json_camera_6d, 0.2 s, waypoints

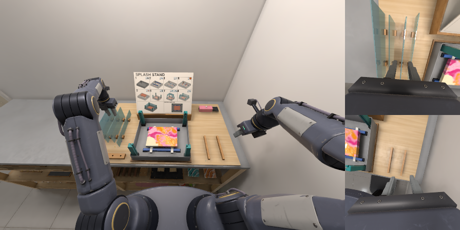R 329 90 557, -7 47 88, 97 -19 17, 40. L -402 -7 765, 0 68 74, 100 1 -1, 30. Base. Head 0 47. Camera 731, 0 -68 -73
{"right": {"position": [0.329, 0.090, 0.557], "rotation": [-0.249, -0.860, 0.446, 0.966, -0.189, 0.174], "gripper": 0.040}, "left": {"position": [-0.402, -0.007, 0.765], "rotation": [0.017, -0.735, 0.677, 1.000, 0.012, -0.012], "gripper": 0.030}, "base": [0.000, 0.000, 0.000], "head": [-0.001, 0.820]}

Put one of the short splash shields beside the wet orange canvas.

{"right": {"position": [0.329, 0.090, 0.557], "rotation": [-0.249, -0.860, 0.446, 0.966, -0.189, 0.174], "gripper": 0.040}, "left": {"position": [-0.402, 0.008, 0.780], "rotation": [0.017, -0.735, 0.677, 1.000, 0.012, -0.012], "gripper": 0.030}, "base": [0.000, 0.000, 0.000], "head": [-0.001, 0.820]}
